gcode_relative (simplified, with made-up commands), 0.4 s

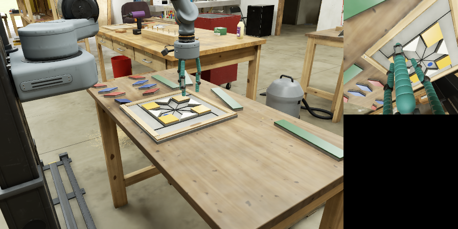R 556 105 66, -1 0 -100, 9 -100 0, 67. Base. Camera -17 -776 451, 44 79 -43, 86 -50 -4

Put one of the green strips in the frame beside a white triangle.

G91 G1 X88.6 Y-34.3 Z-2.0 A0.2 B-0.1 C4.1 S74.3
